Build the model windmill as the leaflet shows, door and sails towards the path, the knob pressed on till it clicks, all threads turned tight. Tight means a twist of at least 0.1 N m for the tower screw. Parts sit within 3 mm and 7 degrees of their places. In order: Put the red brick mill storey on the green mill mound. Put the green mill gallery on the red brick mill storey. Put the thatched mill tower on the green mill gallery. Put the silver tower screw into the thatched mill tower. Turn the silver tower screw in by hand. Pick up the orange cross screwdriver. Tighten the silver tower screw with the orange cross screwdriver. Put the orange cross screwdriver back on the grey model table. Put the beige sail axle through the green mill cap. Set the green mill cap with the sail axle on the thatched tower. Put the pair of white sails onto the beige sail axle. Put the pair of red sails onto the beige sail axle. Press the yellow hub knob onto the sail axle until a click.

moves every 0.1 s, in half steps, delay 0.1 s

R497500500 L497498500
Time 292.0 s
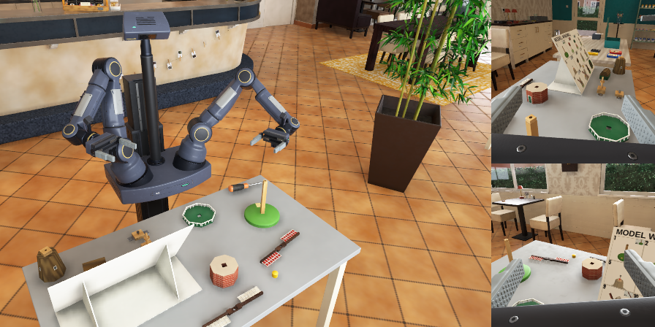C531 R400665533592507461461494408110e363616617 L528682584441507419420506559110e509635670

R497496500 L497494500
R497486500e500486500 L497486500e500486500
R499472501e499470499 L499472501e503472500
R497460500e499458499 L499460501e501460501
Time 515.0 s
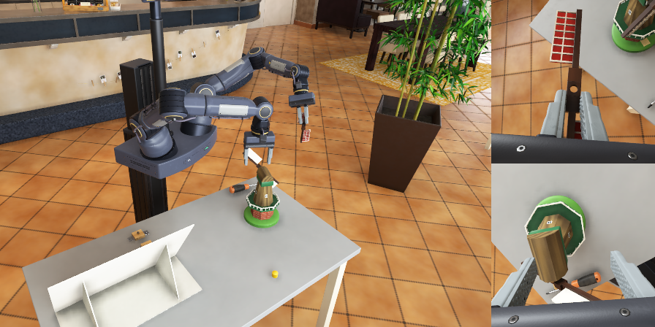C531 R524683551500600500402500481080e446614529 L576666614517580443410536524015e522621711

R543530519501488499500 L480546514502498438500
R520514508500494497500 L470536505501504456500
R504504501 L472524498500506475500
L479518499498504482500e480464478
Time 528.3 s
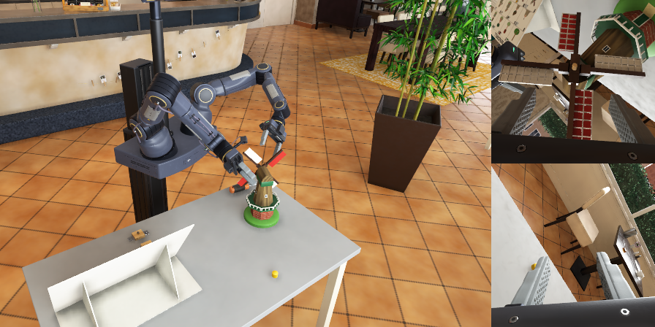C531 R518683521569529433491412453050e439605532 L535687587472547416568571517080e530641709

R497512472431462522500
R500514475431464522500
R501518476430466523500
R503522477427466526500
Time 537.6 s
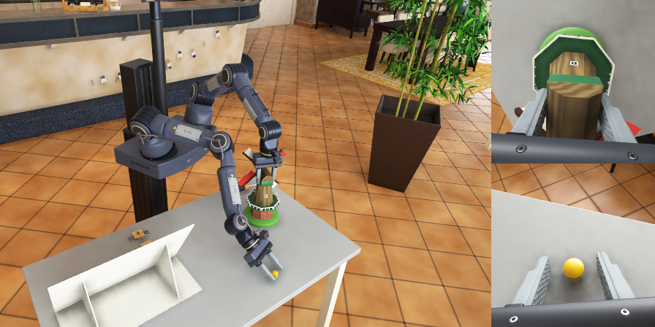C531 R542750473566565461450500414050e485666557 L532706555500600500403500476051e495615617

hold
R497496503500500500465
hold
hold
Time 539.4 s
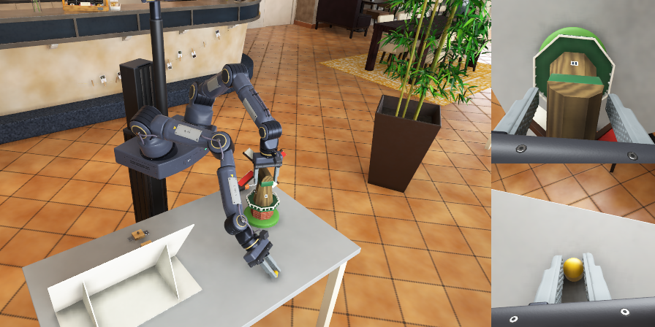C531 R542750473566565461450500414021e485666557 L532706555500600500403500476073e495615617

L499462501
L500446503
L499438504
L497436503
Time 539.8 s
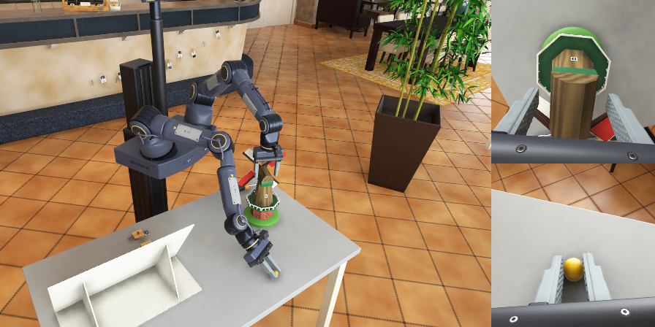C531 R542750473566565461450500414021e485666557 L532697555500600500403500475073e494612618

L497446503
L500456503
L500472503
hold
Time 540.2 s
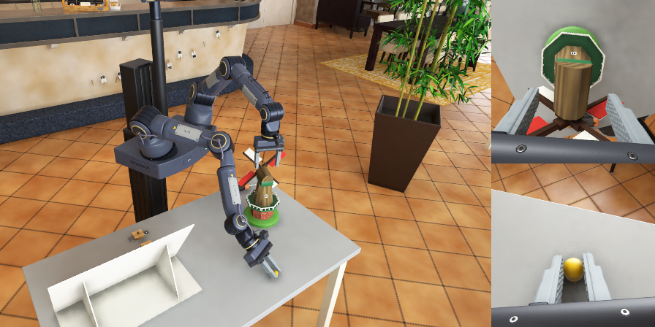C531 R542750473566565461450500414021e485666557 L532687555500600500403500475073e492608621

hold
hold
R499478501
R499458501
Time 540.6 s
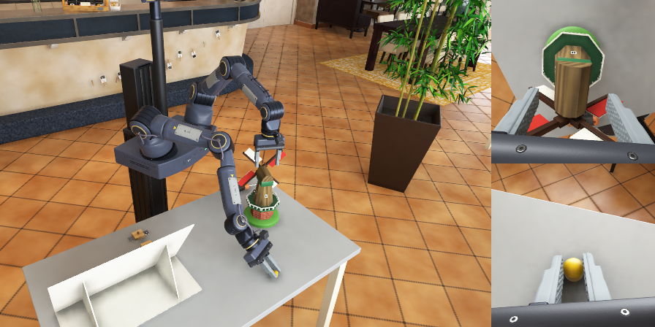C531 R542750473566565461450500414021e485666557 L532686555500600500403500475073e492608621

R499448501
R499456501
R500470503
hold
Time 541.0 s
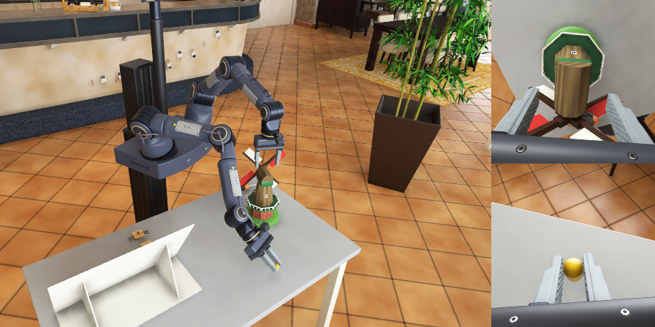C531 R542740473566565461450500414021e486659558 L532686555500600500403500475073e492608621

hold
hold
R490498507511510489500 L499508504
R482498513524522476500 L499518504
R471500519538536461500 L499532501
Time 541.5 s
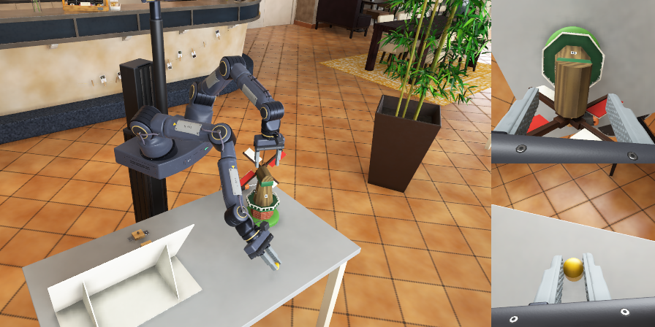C531 R541740473567564462447504415021e486658558 L532687555500600500403500476073e492608621

R463500523549546453500 L499540501
R458496526555550447500e493474487 L499546504
R458494529555550447500 L500544503
R457490533553548448500 L499544501
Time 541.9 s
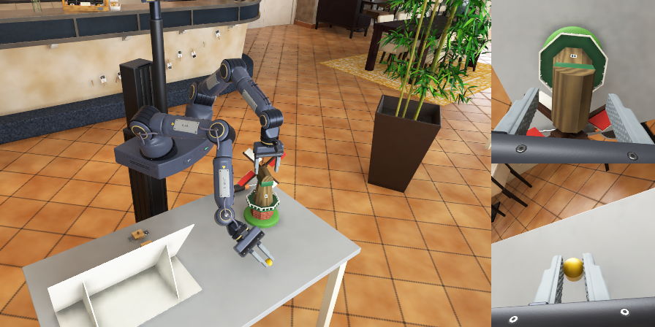C531 R534740477574553459433549444021e485652556 L532695555500600500403500475073e493611619

R455484537555550447500 L499544501
R455480540555548447500 L499532501500500497500
R451476544556550446500 L500524503
R452472546555548447500 L497512503
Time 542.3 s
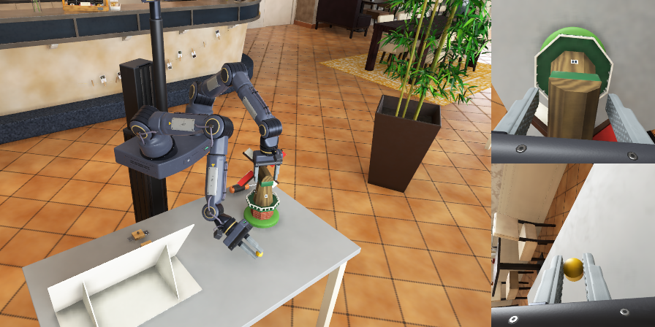C531 R525737485576542450450586496021e482644552 L532704555501600500403501475073e494614617

R453468551555550447500
R451464556553550446500
R451462559550550448500
R453460563552552447500
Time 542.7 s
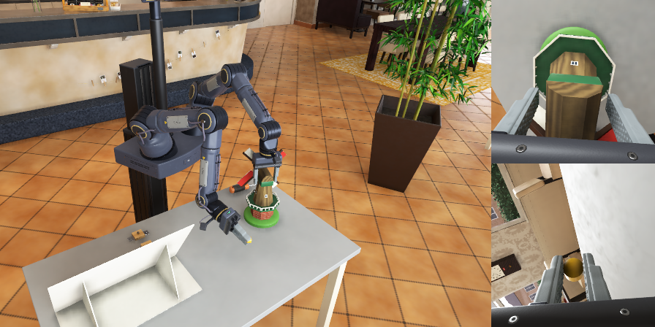C531 R514731496570535438494590543021e476634548 L532706555501600501403501476073e494614616

R454458567552552447500
R456454571549550447500 L500498503
R457450578549552444500
R460448584547552446500
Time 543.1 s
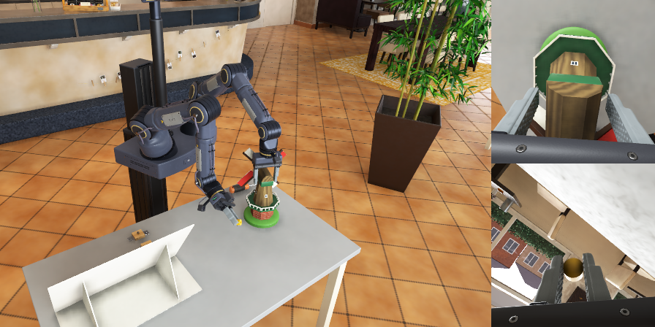C531 R504722510557536426547560565021e470623545 L532706555501600500403501476073e494614616

R466448590547550446500
R473444599550550443500
R481442608552548441500
R494446612550540440500
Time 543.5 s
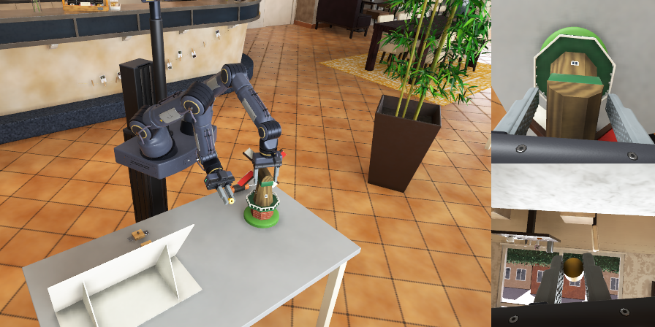C531 R497711529544543421585509552021e464613546 L532706555501600501403501476073e494615616

R510452613550530440500
R531456617549518439500e496484516
R549464615547506440500e506498514
R562476605543490444500e516510510
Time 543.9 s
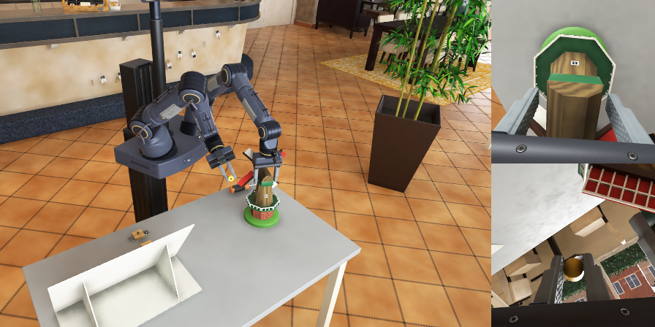C531 R498700553547552429586455525021e460606550 L532706555501600500403501476073e494615616

R568486588536480449500e521520504
R560492570526478459500e523526500
R544496552518482470500
R523496528510488484500
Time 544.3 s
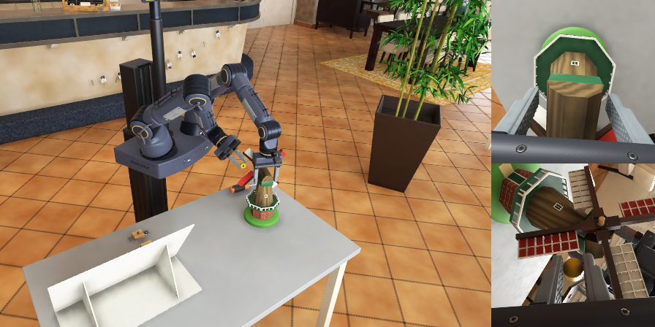C531 R511696571571547448561423515021e464610551 L532706555501600500403501476073e494615616

hold
hold
hold
hold
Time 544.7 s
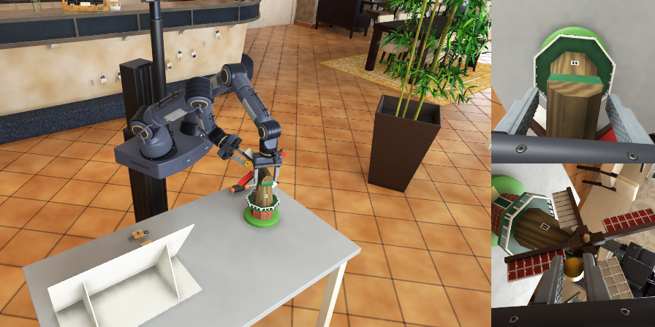C531 R514696574577544454555418514021e465611551 L532706555501600500403501476073e494615616

hold
L499498501500500500460
L499498501500500500460
L499498501500500500460
hold
L499500501500500500460
L499500501500500500490
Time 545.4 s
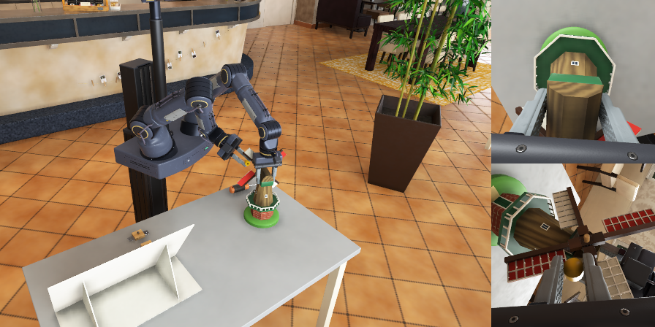C531 R514696574577544454555418515021e465611551 L532706555501600501403501476052e494615616

L499500501500500500490
L497500503500500500490
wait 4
R528506508
R555512515
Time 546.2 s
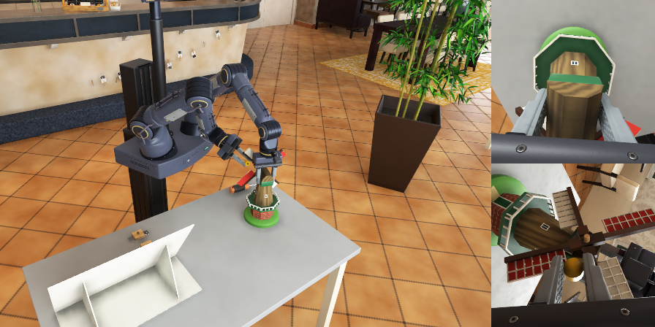C531 R514696574577544454555418515021e465611551 L532706555501600500403501476051e494615616

R562514513500502500500
R554512508
R533506501
R511500497
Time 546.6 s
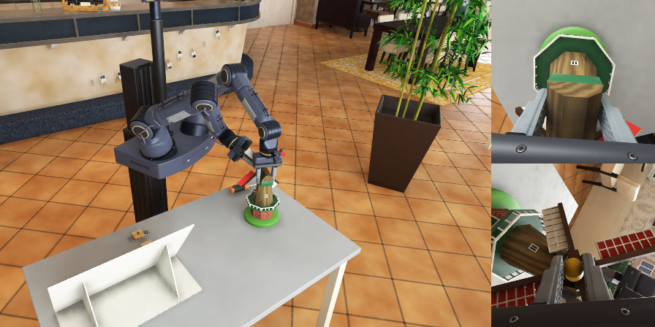C531 R526699576576544453556418514021e470615554 L532706555501600500403501476051e494615616

R501498493
R500500492
hold
hold
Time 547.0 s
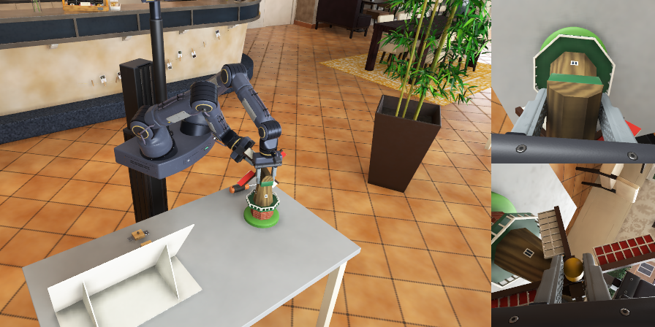C531 R528699576577544454555418514021e470615553 L532706555501600500403501476051e494615616

L499500504
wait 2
R500500500
R500500503
R497500503
hold
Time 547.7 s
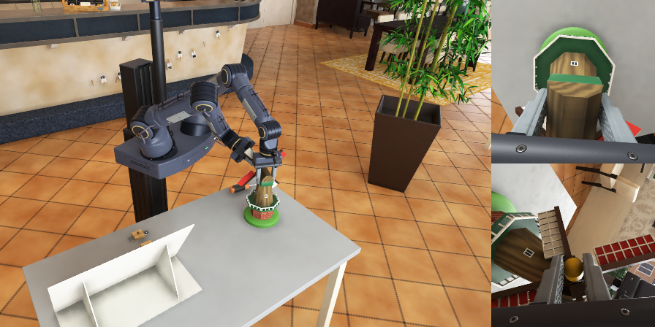C531 R528699576577544453555418514021e470615553 L532706555501600500403501476051e494615616

R496498501
R499498499
R499498496
R500498494
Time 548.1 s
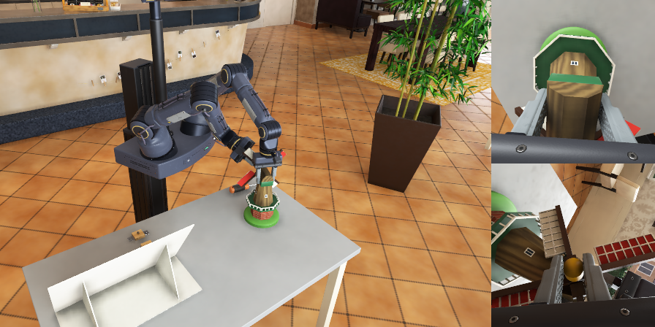C531 R528699575577544453555418514021e470615553 L532706555501600500403501476051e494615616

hold
hold
hold
R500498500
R500498497
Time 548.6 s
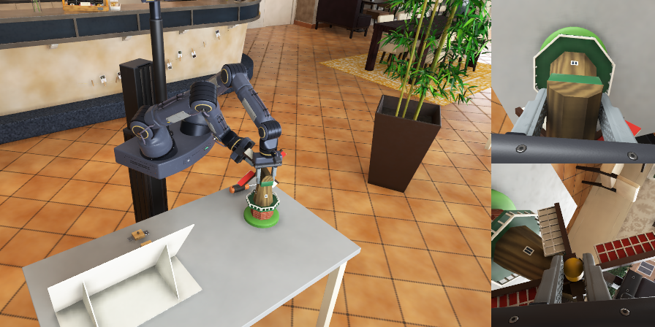C531 R528699574577544453555418514021e469615552 L532706555501600500403501476051e494615616

R501500496
R501500496
R501500496499500499500 L499500504
R501498496
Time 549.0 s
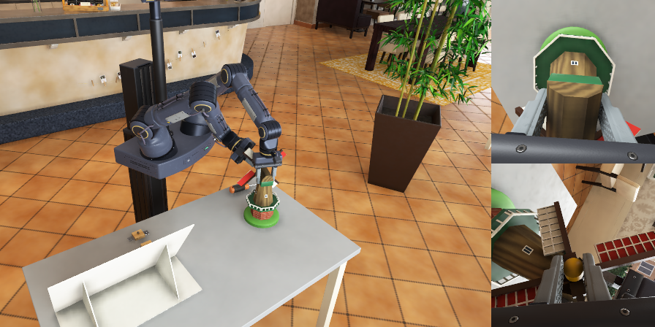C531 R529700573577544453555418514021e469615552 L532706555501600500403501476051e494615616

hold
L497500506
L497500506500500500500
hold
R501500496
R501500493 L497500509
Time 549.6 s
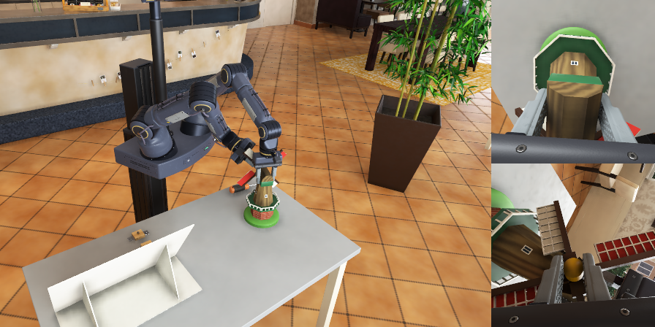C531 R529699573577543453555418514021e469615552 L532706555501600500403501476051e494615616

R504500490499502499500
R505502486497504500500 L497500511
R507502484 L496500513
hold
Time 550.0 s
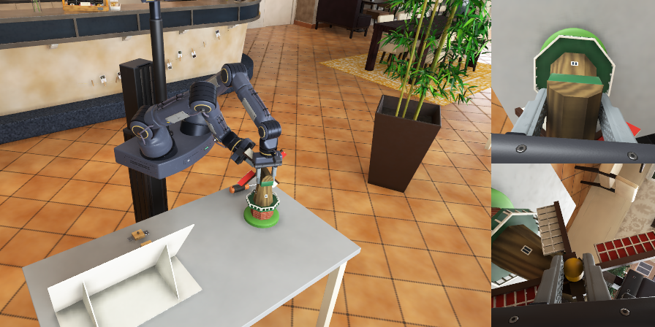C531 R529700573577543453555418515021e469615552 L532706555501600499403501476051e494614617

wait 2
L495500514
R504500484499504499500
R507502482 L495500517
R508502480
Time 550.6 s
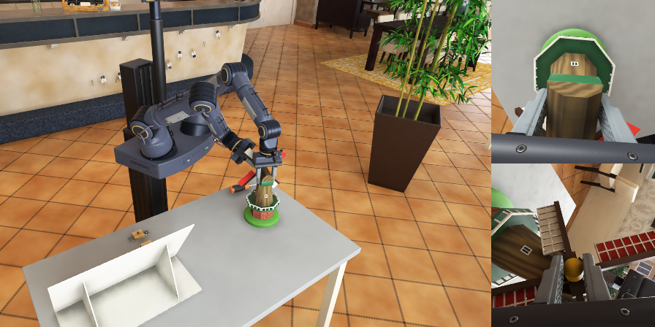C531 R529700573577543453555418515021e469615552 L532706555501600499403501477051e494614617

R507502479497506500500
hold
R505500480
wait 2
R501500487499504499500 L495500514
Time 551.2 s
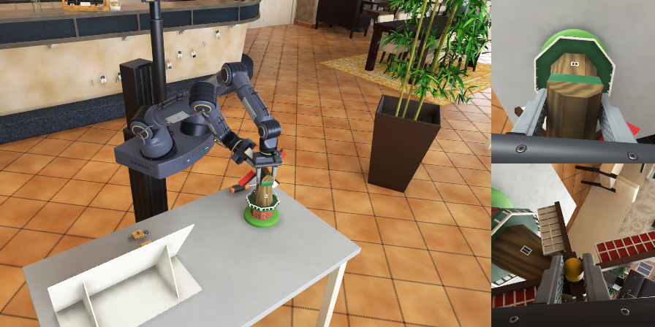C531 R529700573577543453555418515021e469615552 L532706555501600498403501477051e494614617

R499498493499502499500 L496500510
R496498499 L497500506
R494496506500500500500 L499500501
R494498509
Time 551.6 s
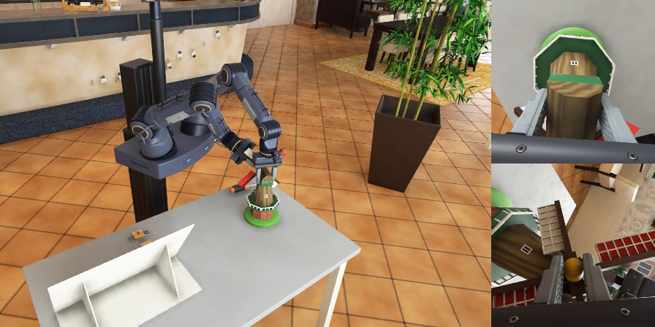C531 R529700573577543453555418515021e469615552 L532706555501600500403501476051e494614617

R496498510
R496498510
R496498510
R496498507
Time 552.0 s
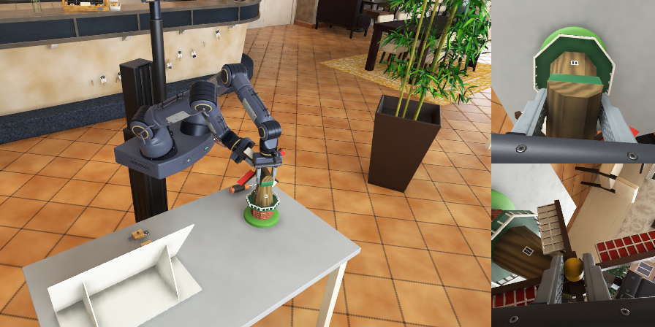C531 R528699575577543454555418515021e469615553 L532706555501600500403501476051e494615616

hold
hold
hold
R501500496
R503500491
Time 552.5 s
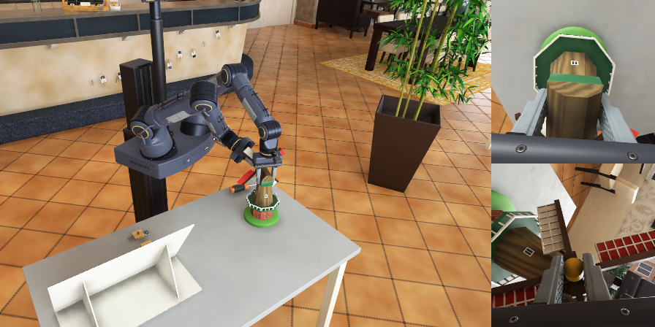C531 R528700575577543454555418515021e469615553 L532706555501600500403501476051e494615616

R504500490 L499500501500502500500
R503498491
R501498493
R500500494
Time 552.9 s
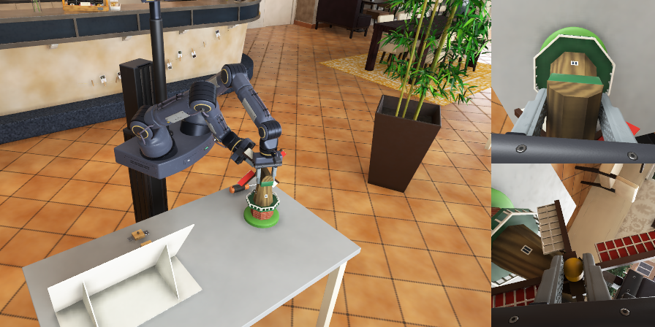C531 R529700573577543453555418515021e469615552 L532706555501600500403501476051e494615616

R500500497
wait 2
R499500501 L499500504
R499498504
hold
L497500506
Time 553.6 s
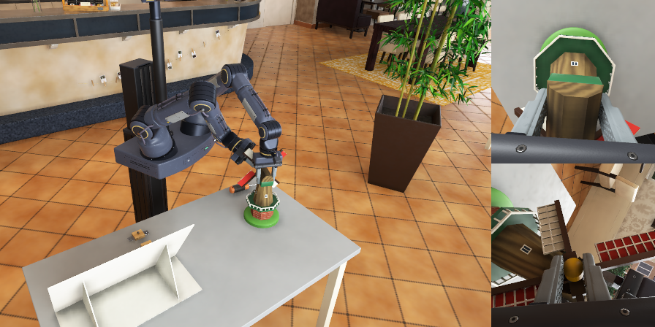C531 R529700573577543453555418515021e469615552 L532706555501600500403501476051e494615616

hold
L499500504
R499500501500500500523 L499500504500500500522
hold
hold
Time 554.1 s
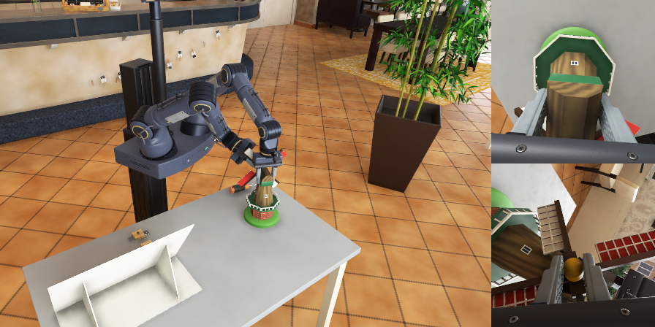C531 R529700573577543454555418515021e469615552 L532706555501600500403501476051e494614616

hold
hold
hold
R496494504 L499494501
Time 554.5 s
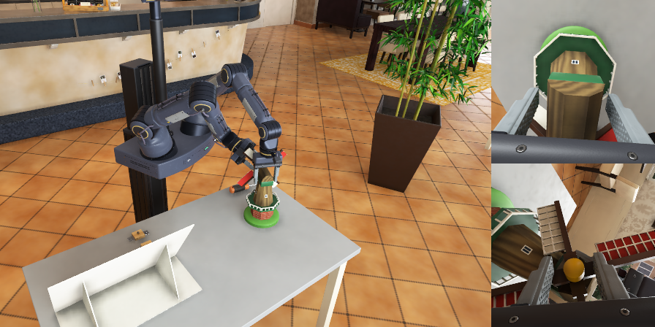C531 R529700573577544453555418515044e469615552 L532706555501600500403501476073e494614617

R479480507e490490493 L499480501
R461466512 L499462501
R451458513 L497440500
R455462515 L496426501e499482516
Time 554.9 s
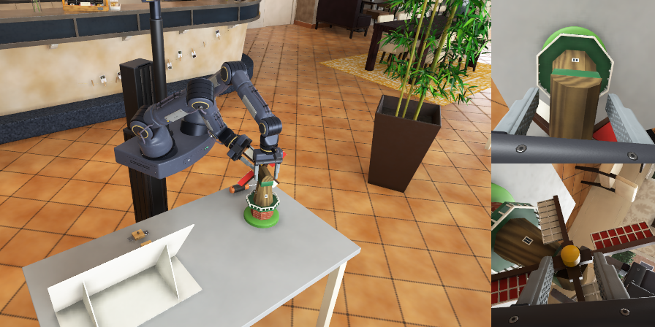C531 R524695574577544454555418515044e466612551 L532701555501600500403501476073e494613617

R472476509499500499500 L499418501
R490492504 L500420503
L499420501
L499420501
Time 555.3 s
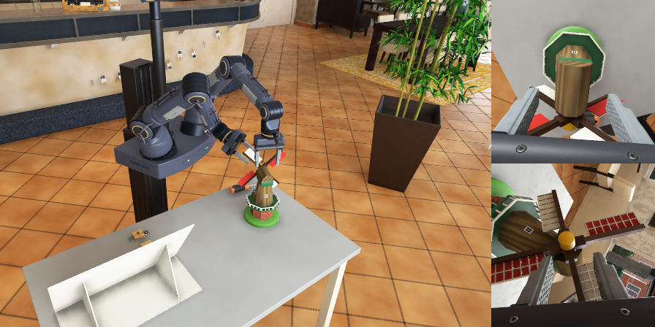C531 R519691576577543454555418515044e463608552 L532684555501600500403501476073e492608621

L497434503
R499498501 L497454503
L499474501
hold
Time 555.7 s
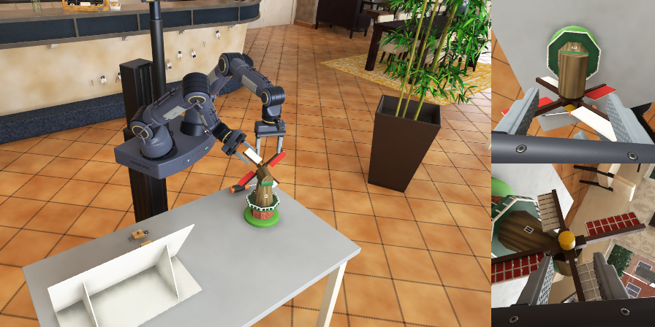C531 R519691576577543453555418515044e463608552 L532671555501600500403501476073e491605623

hold
hold
hold
R494500509504498504500 L497492503
R492502517510494507500 L497482503
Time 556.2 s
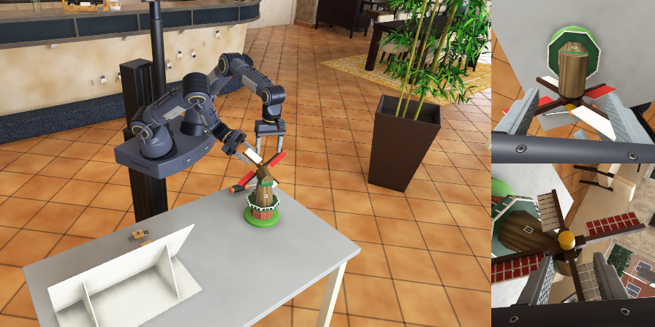C531 R519691576577543453555418515044e463608552 L532671555501600500403501476073e491606622

R489504528514490511500 L499472501
R485506536519488515500 L499468501
R482506538521488518500 L499466501
R482506538521490518500 L497466503
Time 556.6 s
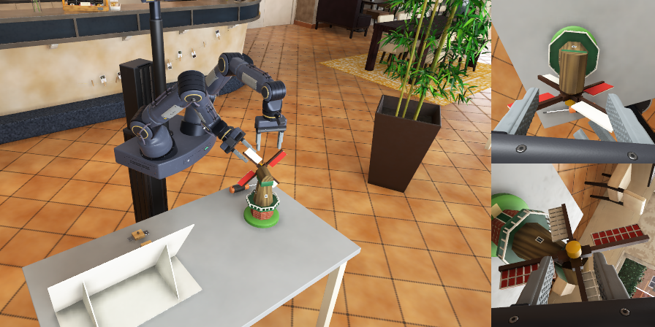C531 R517692581576553463560421510044e458605550 L532666555501600500403501476073e491605623

R485506538521490515500 L497472503
R485506538521488515500 L500478503
R486504531517490514500 L500488503
R489502523513492510500
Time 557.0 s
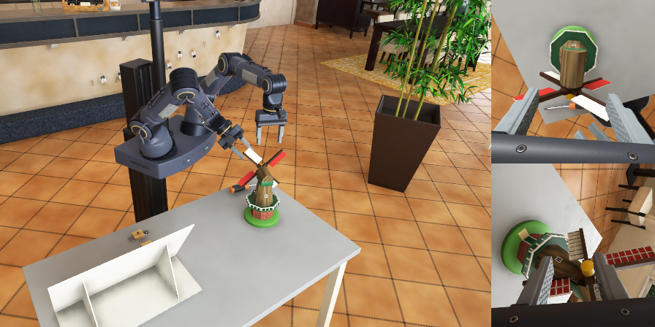C531 R513694589571567479569428503044e452602547 L532660555501600500403501476073e491605622

R495500514
hold
R497500503501500501500
R499500501
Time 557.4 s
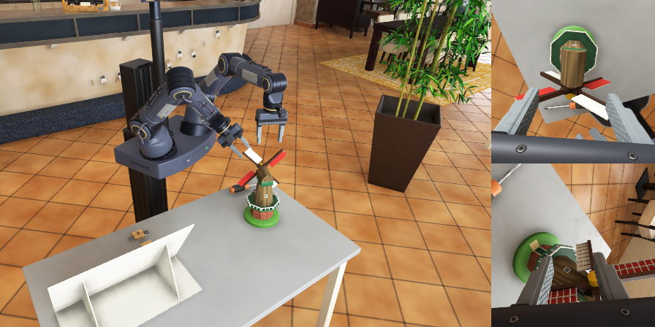C531 R512694592569571485572431502044e450601545 L532660555501600500403501476073e491605622

hold
L497498503
hold
hold
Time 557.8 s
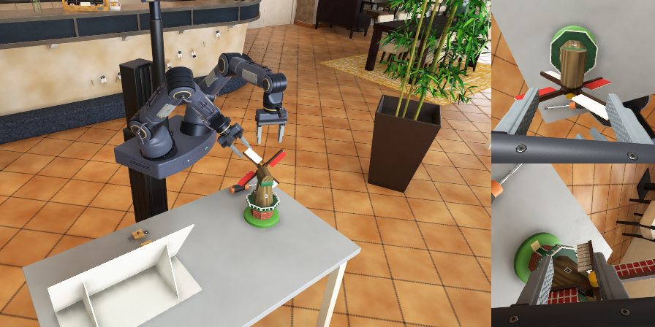C531 R512694592568572486573431501044e450601545 L532660555501600500403501476073e491605622

hold
hold
hold
hold
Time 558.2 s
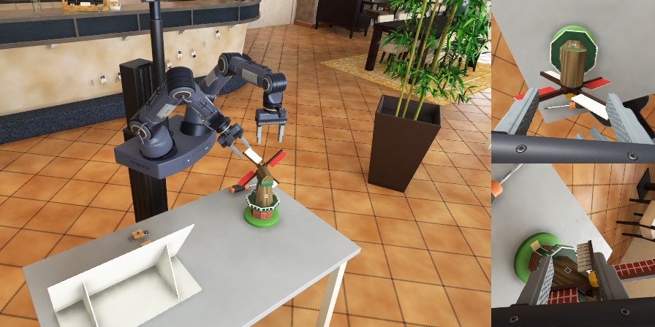C531 R512694592568572486573431501044e450601545 L532660555501600500403501476073e491605622

hold
hold
hold
hold
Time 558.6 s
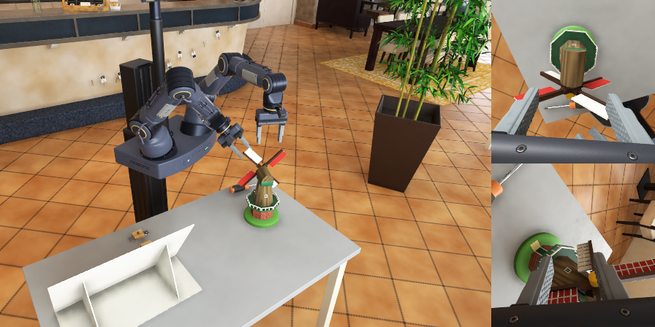C531 R512694592568572486573431501044e450601545 L532660555501600500403501476073e491605622

done
